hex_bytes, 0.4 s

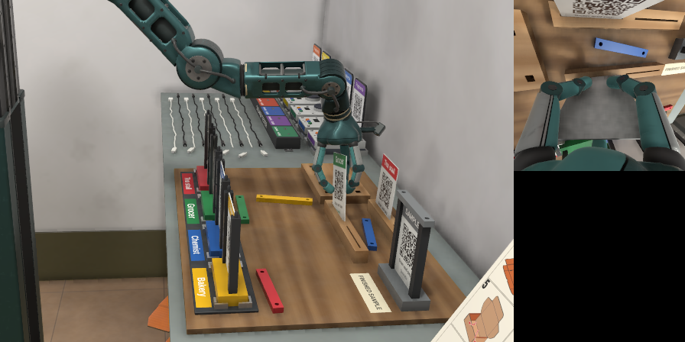R 210 537 1313, 9 96 -25, -37 -20 -91, 28, tips 0 -22 152, 19 11 152, -19 11 152. Base. Camera 633, 2 36 93, 100 -5 0

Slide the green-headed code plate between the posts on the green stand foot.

7FF80C81480C81E807DEE8008337FD7C77E87FE8347DF7FE800800800
